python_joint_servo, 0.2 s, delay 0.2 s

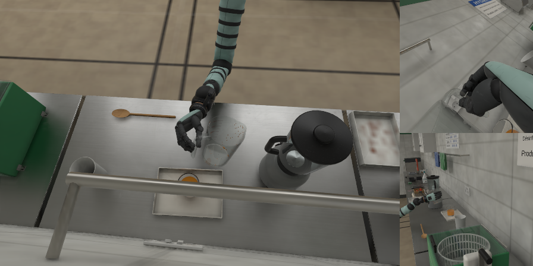R joints 12 19 107 2 -22 79, 657 -107 253, 91 39 10, 35 -89 29, 3, tips 15 37 124, 21 55 125, 5 55 125, -11 55 122, -29 50 109. Torso joints 224. Base. Camera 899 -46 880, -41 -7 -91, -8 100 -4
arm.servo_j([0.203, 0.329, 1.873, 0.030, -0.376, 1.371])
arm.gripper.move(0.003)
arm.move_thumb(0.015, 0.037, 0.124)
arm.move_index(0.021, 0.055, 0.125)
arm.move_middle(0.005, 0.055, 0.125)
arm.move_ring(-0.011, 0.055, 0.122)
arm.move_little(-0.029, 0.050, 0.109)
torso.move(0.224)
base.move(0.000, 0.000, 0.000)

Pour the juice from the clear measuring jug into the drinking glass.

arm.servo_j([0.358, 0.321, 1.830, -0.287, -0.354, 1.557])
arm.gripper.move(0.000)
arm.move_thumb(0.021, 0.067, 0.110)
arm.move_index(0.020, 0.040, 0.118)
arm.move_middle(0.005, 0.045, 0.120)
arm.move_ring(-0.011, 0.049, 0.120)
arm.move_little(-0.031, 0.051, 0.108)
